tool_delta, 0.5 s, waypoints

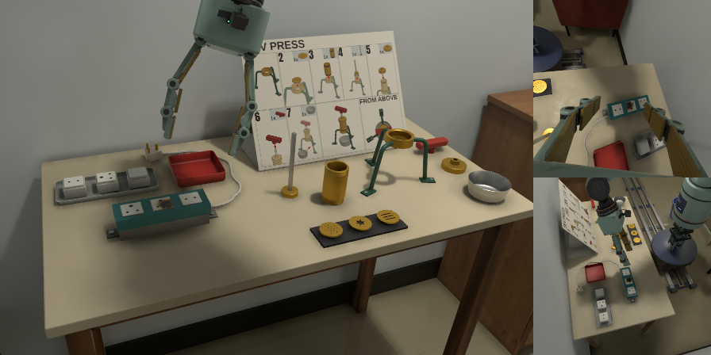R -102 404 803, -23 88 -41, -97 -25 1, 105. Camera 589, 2 52 85, 100 -4 0

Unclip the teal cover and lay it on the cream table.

R498512527476513534495
